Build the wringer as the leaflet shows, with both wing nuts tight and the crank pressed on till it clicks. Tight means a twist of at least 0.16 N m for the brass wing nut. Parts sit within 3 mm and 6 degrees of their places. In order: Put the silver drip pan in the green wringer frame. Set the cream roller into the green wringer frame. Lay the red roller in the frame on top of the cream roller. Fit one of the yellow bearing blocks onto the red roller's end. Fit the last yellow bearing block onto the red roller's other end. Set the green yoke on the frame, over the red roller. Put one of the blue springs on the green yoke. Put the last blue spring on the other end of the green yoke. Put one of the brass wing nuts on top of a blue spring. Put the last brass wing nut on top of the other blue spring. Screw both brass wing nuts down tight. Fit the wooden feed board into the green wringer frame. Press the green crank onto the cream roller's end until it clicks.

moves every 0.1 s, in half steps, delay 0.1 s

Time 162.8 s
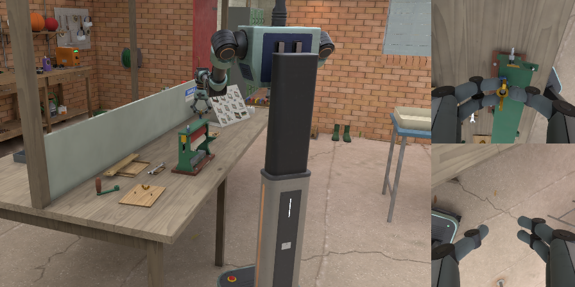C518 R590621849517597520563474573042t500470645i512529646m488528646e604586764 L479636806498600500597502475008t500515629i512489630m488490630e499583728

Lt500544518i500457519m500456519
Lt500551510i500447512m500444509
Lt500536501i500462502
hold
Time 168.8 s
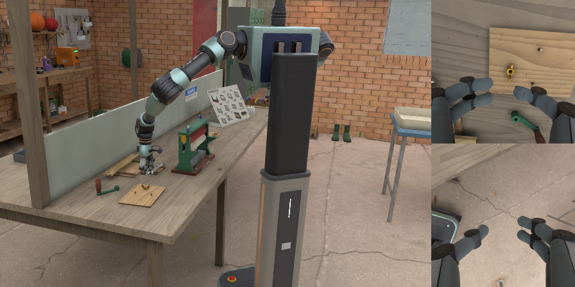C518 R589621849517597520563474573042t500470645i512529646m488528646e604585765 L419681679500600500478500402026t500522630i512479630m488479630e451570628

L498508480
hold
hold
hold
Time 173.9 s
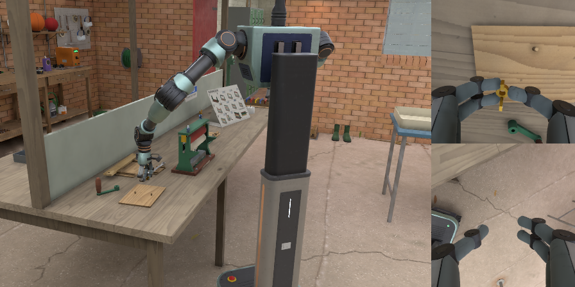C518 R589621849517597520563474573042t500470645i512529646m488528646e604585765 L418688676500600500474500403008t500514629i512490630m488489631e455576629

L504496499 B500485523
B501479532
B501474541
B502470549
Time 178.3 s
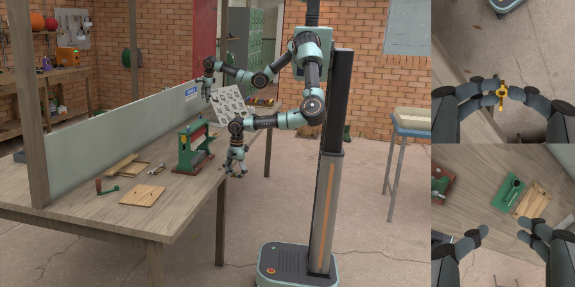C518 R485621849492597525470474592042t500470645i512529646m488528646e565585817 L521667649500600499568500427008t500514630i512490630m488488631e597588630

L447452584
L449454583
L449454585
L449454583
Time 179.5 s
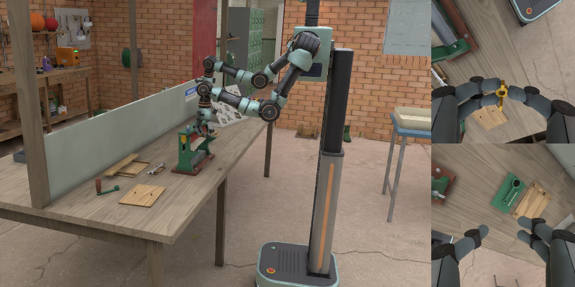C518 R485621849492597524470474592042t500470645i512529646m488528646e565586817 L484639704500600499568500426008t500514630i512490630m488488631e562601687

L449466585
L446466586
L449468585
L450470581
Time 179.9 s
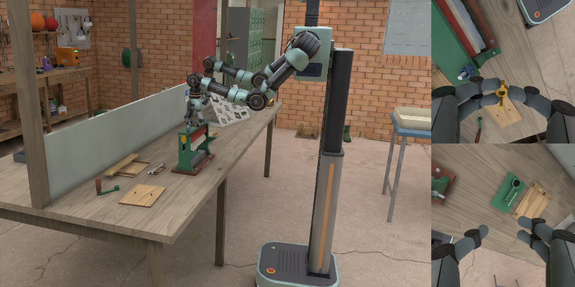C518 R485622849492597524470474592042t500470645i512529646m488528646e565586817 L472632723500600499568499426008t500514630i512490630m488488631e550591703

L469490553
L485510527
L498512506502502501500
hold
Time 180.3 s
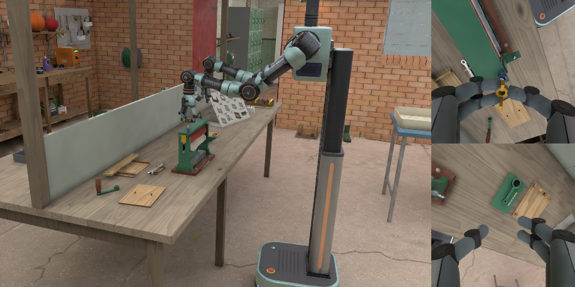C518 R485622849492597524470474592042t500470645i512529646m488528646e566586817 L465631734500600499568499426008t500514630i512490630m488488631e542582710

L503498497
hold
hold
L503498499499498502500
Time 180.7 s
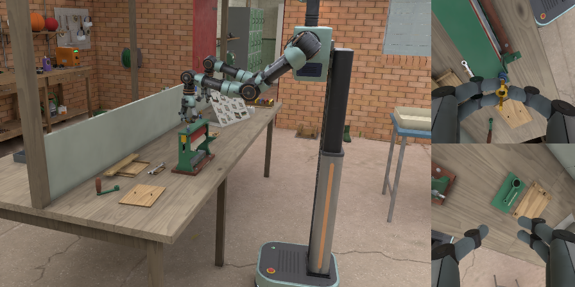C518 R485621849492597524470474592042t500470645i512529646m488528646e566586817 L465631734500600500567500426008t500514630i512490630m488488631e542582710

L503500499497496503500
L503502499
L503506499
L503508497
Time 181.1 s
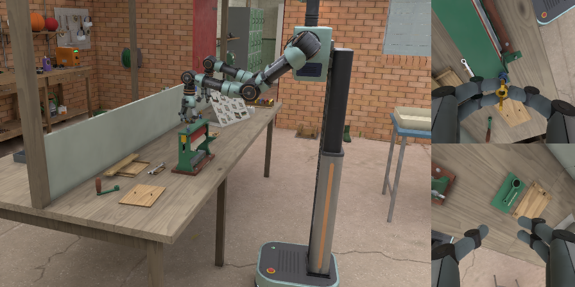C518 R485621849492597524470474592042t500470645i512529646m488528646e566586817 L465632734498600498568500427008t500514630i512490630m488488631e542582711

L503510499
L503512499
L503510499
L503508497
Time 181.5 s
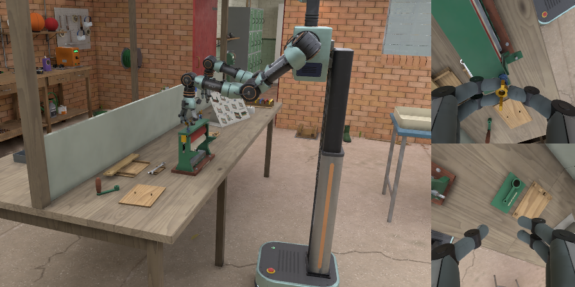C518 R485622849492597524470474592042t500470645i512529646m488528646e566586817 L465635734498600498568500427008t500514630i512490630m488488631e542582710

L503508499
L503506499
L504502499
hold
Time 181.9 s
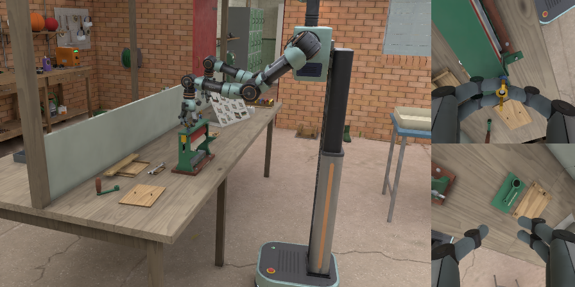C518 R485621849492597524470474592042t500470645i512529646m488528646e566586817 L465636734498600498568500427008t500514630i512490630m488488630e542582710

hold
Lt500499500i500499503m500502501
Lt500511510i500486513m500488512
Lt500535519i500463520m500464519
Lt500552515i500447514m500448515
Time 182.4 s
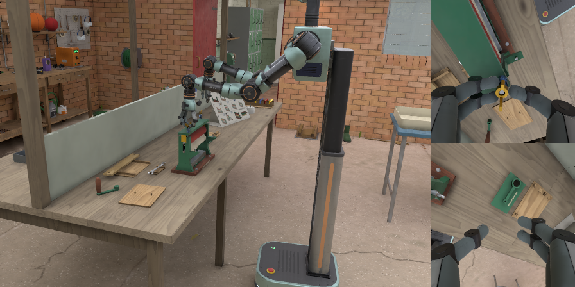C518 R485621849492597524470474592042t500470645i512529646m488528646e565586817 L465636734498600498568500427012t500516632i512487635m488486634e543583710

Lt500545505i500452503m500452504
Lt500527498
Lt500511498i500486497m500486497
Lt500504499
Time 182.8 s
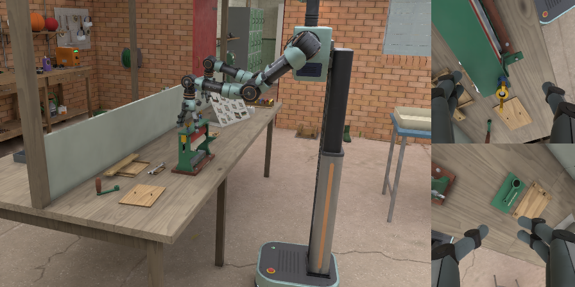C518 R485621849492597524470474592042t500470645i512529646m488528646e566586817 L465637734498600498568500427119t500568647i512432648m488432648e543583710

Lt500504499
Lt500504499
hold
R501494490498494499500 L501496498t500489500i500508500m500508500
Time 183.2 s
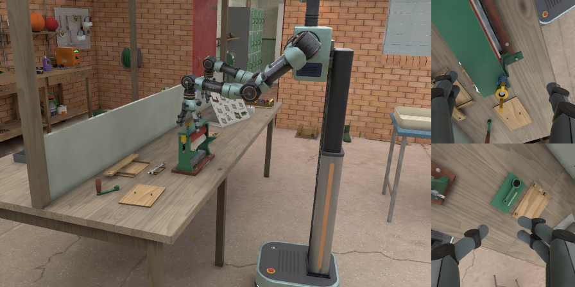C518 R485622849492597524470474592042t500470645i512529646m488528646e566586817 L465637734498600498568500427126t500575645i512426647m488426647e543583710

R498488474497480497500 L501490498i500512500m500512500
R493478450492462491500 L501482498t500489499i500511499m500511499
R487470421489442488500 L500472500t500492499i500510499m500510499
R484468403485432487500 L500462500503502499500t500493500i500511500m500511500
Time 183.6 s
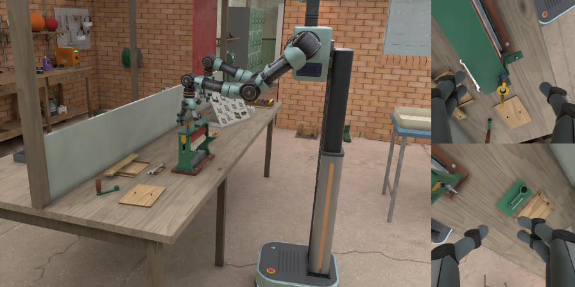C518 R484619841492598519451480585042t500470645i512529646m488529646e564585815 L465634734498600498568500427107t500563646i512439647m488439647e542582710

R483470394486428485500 L500456500t500494500i500512500m500512500
R482478396488432486500 L497454501t500494500i500512500m500512500
R482490396487440488500 L497456503503502499500t500494500i500512500m500512500
R486506412488454490500 L499462502t500493500i500512500m500512500
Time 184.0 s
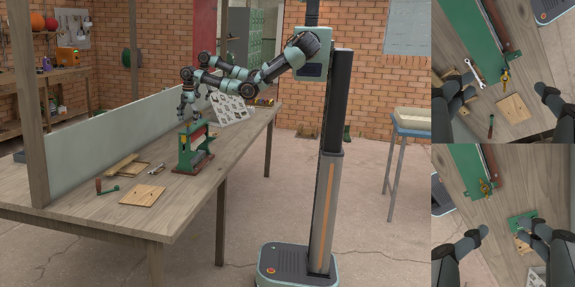C518 R479614818496600505413494549042t500470645i512529646m488529646e558580805 L464625735499600499567500426085t500555646i512453647m488453647e541580711

R492522437494472494500 L500472500t500492500i500512500m500512500
R497524463496484499500 L502484501t500491500i500512500m500512500
R502512488 Lt500491500i500505500m500505500
Lt500491500i500505500m500505500
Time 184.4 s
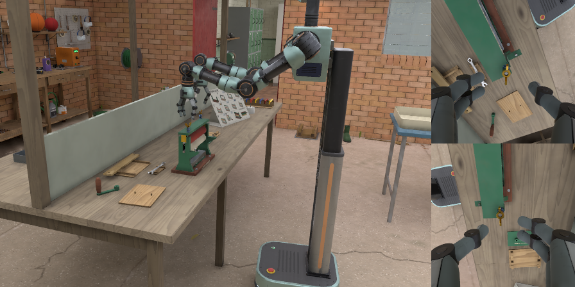C518 R477617806500600500405500532042t500470645i512529646m488529646e555577799 L464621735500600500567501426065t500547646i512465647m488465647e539578711

Lt500489500i500504500m500504500
Lt500492500i500501500m500501500
Lt500497499i500504499m500504499
Lt500497500i500502500m500501500
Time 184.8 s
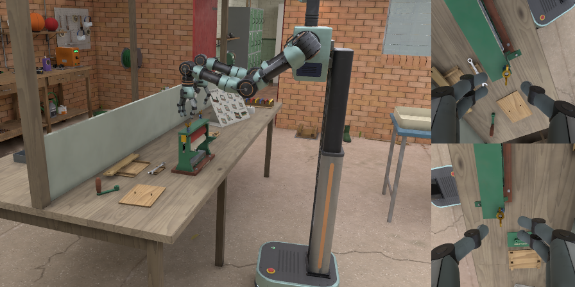C518 R477618806500600500405500531042t500470645i512529646m488529646e556577799 L464621735500600500567500426048t500534646i512469647m488469647e539578711

R501496498 L503498497t500498500m500502500
R501494498 L503498497t500494500i500503500m500503500
Lt500499500i500501500m500501500
Lt500498500i500499500m500499500
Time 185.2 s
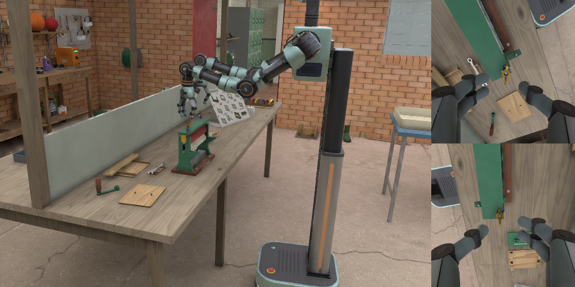C518 R477617806499600500405500531042t500470645i512529646m488529646e555577799 L464621735500600500567500426041t500531645i512472647m488472646e539578711

hold
R504500499 L503500499m500499500
R504508499 L504508499500502500500
R504518499 L504516499
R504530499501502498500 L504526501
R504540501 L504530501
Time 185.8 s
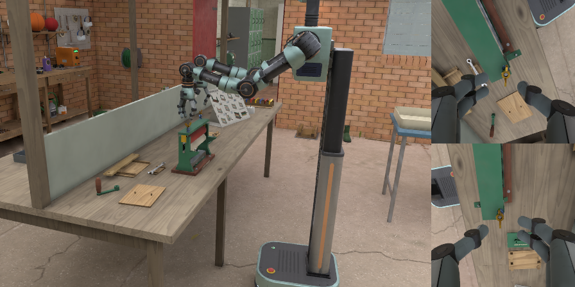C518 R477620806499600500405500531042t500470645i512529646m488529646e556577799 L464623735500600500566500425042t500530645i512471647m488471647e539579711

R502540501 L504528501
R502534501 L504522499
R504524499 L504514499500500500500
R503512499 L501506498
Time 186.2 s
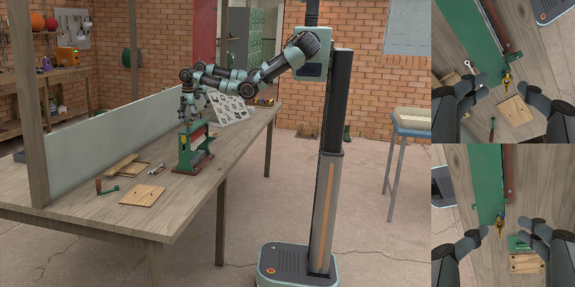C518 R477628806501600500405500532042t500470645i512529646m488529646e556578799 L464629735500600500566500425042t500530645i512471647m488471647e540580710

R491506489 L487502496
R477500480 L470498495
R467498484500496500500 L465498504500496500500
R466496494500490500500 L469498513500490500500
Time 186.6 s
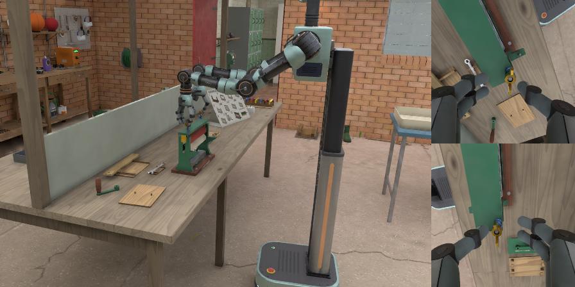C518 R475631804500600500405500532042t500470645i512529646m488529646e554575799 L461630734500600500566500425042t500530645i512471647m488471647e537576710

R470496508499488502500 L479498521500488500500
R478496518499488502500 L491496529500488500500
R492496527499488502500t500502500 L505496531499488502500
R504496533499488502500 L516496528501488503500
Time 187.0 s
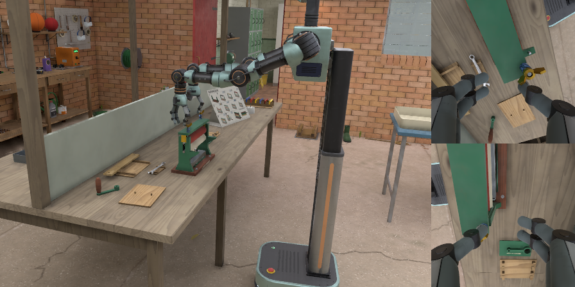C518 R467631805501600500403501524043t500469645i512529646m488529646e546561802 L455631739501600500572499431043t500531646i512471647m488471647e529564712

R518498529500488500500t500502500 L529498520502488501500
R529496522500488500500 L537498509500488500500
R536498511500488500500 L538498493500488500500
R540498500502486501500 L533498481500488500500
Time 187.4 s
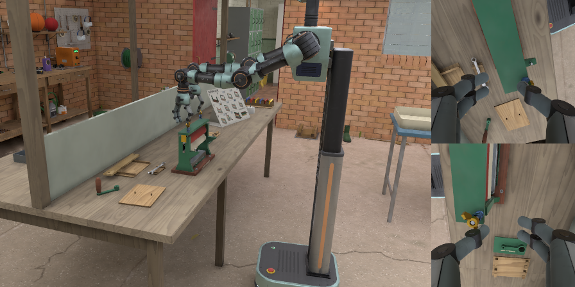C518 R468631810500600500401500517041t500471645i512529646m488529646e549566804 L458631743500600500578500437041t500529645i512471647m488471647e534570714

R536498484502486501500 L524498470500488500500
R528498471500488500500t500498500 L512498462500488500500t500502500
R516498463500488500500 L497498461500488500500
R502498461500488500500 L484498466498488499500t500502500
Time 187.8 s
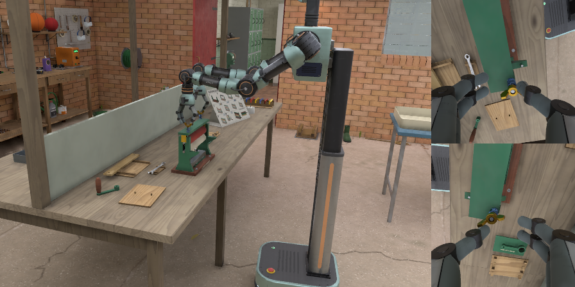C518 R475631809500600500400500506040t500472645i512529646m488529646e555577801 L463631738500600500584500445040t500529645i512471647m488471647e539578712

R490500463500488500500t500498500 L474498475500488500500t500502500
R480498471500488500500 L469498486500488500500
R472498483500488500500 L468498501500488500500
R469498499500488500500 L473498513499488502500t500499500
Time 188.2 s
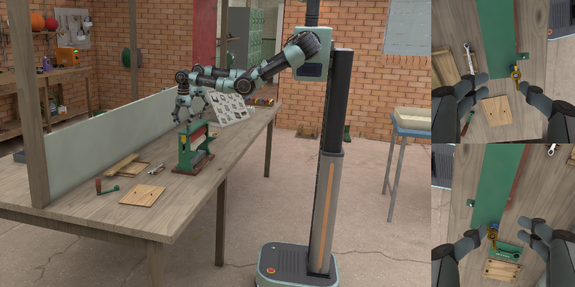C518 R474631802500600500400500497043t500469645i512529646m488529646e553574797 L459631733500600500588500453043t500532645i512471647m488471647e534573709

R473496513500488500500t500502500 L482498524499488502500t500498500
R483496522500488500500 L495496530500488500500t500497500
R495496530499488502500 L509496530502488501500
R509496532499488502500t500502500 L523496526502488501500t500497500
